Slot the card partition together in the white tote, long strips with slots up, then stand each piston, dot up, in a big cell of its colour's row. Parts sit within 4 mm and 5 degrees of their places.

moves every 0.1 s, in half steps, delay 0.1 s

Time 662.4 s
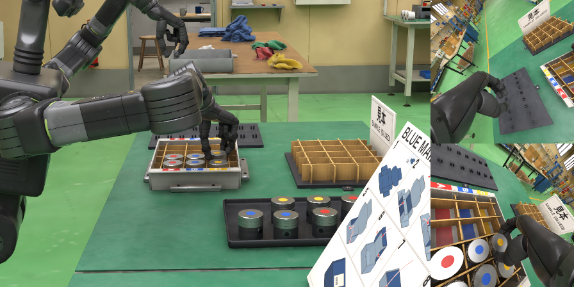C515 R496609637501600502570498572040t515519624i524574625m506574625r490543556l478542551e476559538 L465558716500600500401500483013t515468624i523439625m506439625r490460565l479461560e393558751

hold
hold
hold
Rt500510498i499495499m500495499
R498498498t500503500i500498500m500498500
R500496498t500499500i500501500m500501500
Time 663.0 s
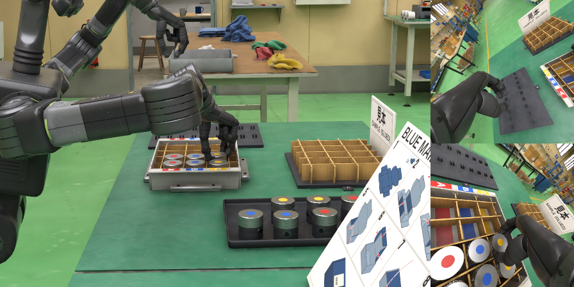C515 R496610637501600502570498572041t515519624i524575625m506574625r490543556l478542551e476560539 L465558716500600500401500483013t515468624i523439625m506439625r490460565l479461560e393558751

R500490500t500499500i500501500m500501500
R500478500t500498500i500502500m500502500
R500466498t500498500i500503500m500502500
R506456488500504500500t500494500i500506500m500506500r500499502l500499502
R514450472500508500500t500493500i500506500m500507500r500499504l500499503
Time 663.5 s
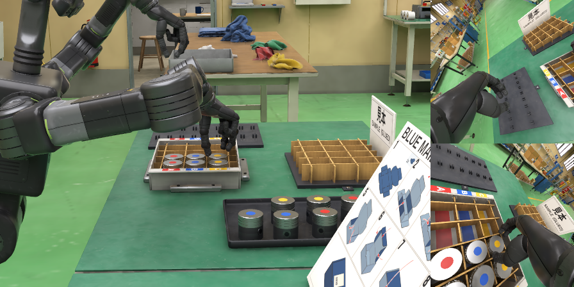C515 R497605637501600502570498572046t515516624i524578625m506577626r490543556l478542551e476558539 L465558716500600500401500483013t515468624i523439625m506439625r490460565l479461560e393558751

R526454444500514500500t500495500i500505500r500497505l501498506e480478460
R538464418500520500500r500499506l501499503e474486444
R545478404500524500500e470496434
R547490400500524500500r500500504l500500502
R547496400500524500500r500500502
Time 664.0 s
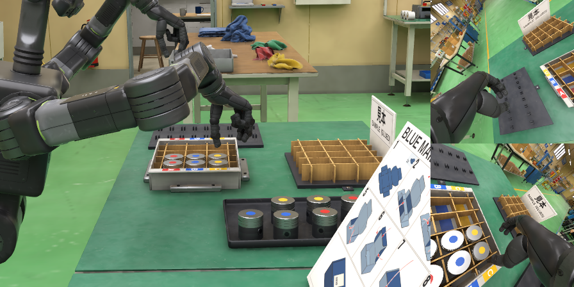C515 R506597620502600502580498560058t515510624i524583625m506583625r490541563l479540556e471554528 L465558716500600500401500483013t515468624i523439625m506439625r490460565l479461560e394558751

R545498400500526500500r500500502
R547498400500526498500l500500502
R547498400498524500500r500500501
R545500402498524500500
R545498402500526500500l501499501e470506462
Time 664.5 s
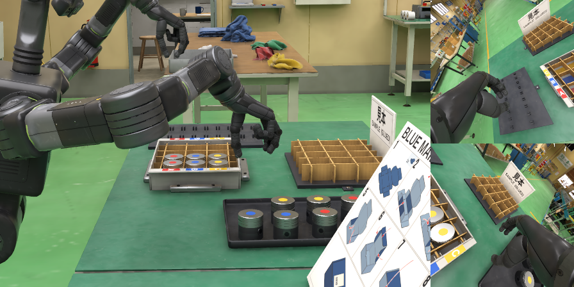C515 R519597593502600501592498540058t515510624i524583625m506583625r490540566l478540559e462559511 L465558716500600500401500483013t515468624i523439625m506439625r490460565l479461560e393558751

R547498400500526500500
R547496400500524498500
R547498400498524498500
R545498402498526500500
R547498402500526500500
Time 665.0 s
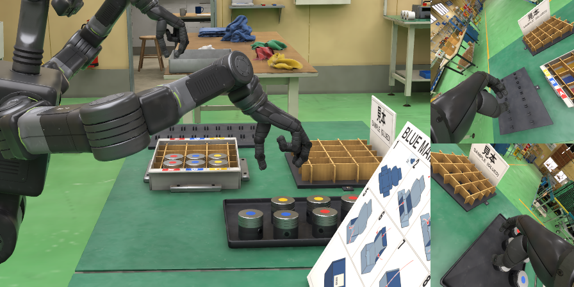C515 R532597568502600501598498519058t515510624i524583625m506583625r490540566l479539560e455561504 L465558716500600500401500483013t515468624i523439625m506439625r490460565l479461560e393558751

R547498402500526500500
R547502402500524498500
R545506404498524498500e492504492
R540514414498522498500e496500496
R532520432500518500500
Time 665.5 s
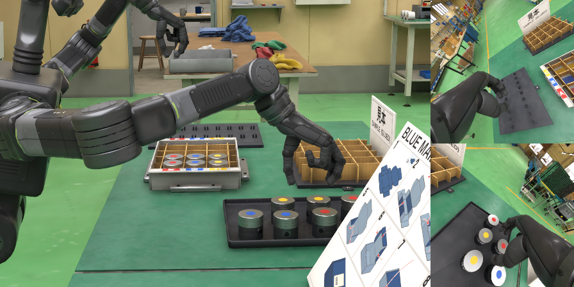C515 R543598547503600500600497500058t515510624i524583625m506583625r490540566l479539560e453563501 L465558716500600500401500483013t515468624i523439625m506439625r490460565l479461560e393558751

R520526458500512500500
R510528476
R502516490
hold
R498498500
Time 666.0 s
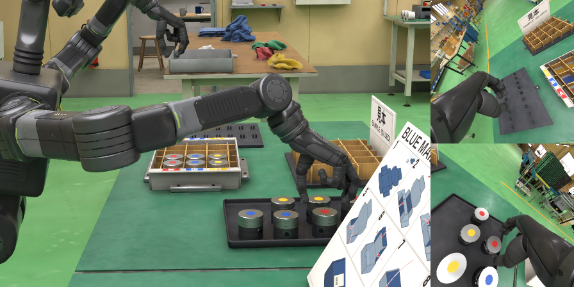C515 R547604538502600500600498492058t515510624i524583625m506583625r490540566l479539560e453564501 L465558716500600500401500483013t515468624i523439625m506439625r490460565l479461560e393558751

hold
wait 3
R498496502
hold
hold
hold
